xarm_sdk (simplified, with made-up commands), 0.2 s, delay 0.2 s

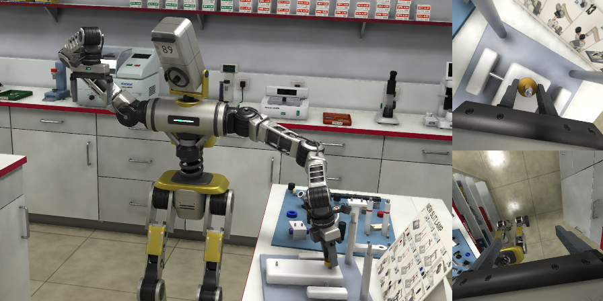R 301 -269 483, 0 0 -100, 0 -100 0, 110. L 478 553 87, -9 25 -96, 91 41 2, 37. Base. Camera 2003 468 846, -95 -15 -28, -17 98 4
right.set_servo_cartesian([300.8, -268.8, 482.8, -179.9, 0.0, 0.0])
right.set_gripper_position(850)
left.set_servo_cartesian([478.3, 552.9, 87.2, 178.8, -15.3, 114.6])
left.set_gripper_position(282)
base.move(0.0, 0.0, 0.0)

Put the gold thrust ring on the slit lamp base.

right.set_servo_cartesian([300.8, -268.9, 482.8, -179.9, 0.0, 0.0])
left.set_servo_cartesian([478.4, 552.2, 72.2, 178.8, -15.3, 114.6])
left.set_gripper_position(360)
base.move(0.1, 0.0, 0.0)
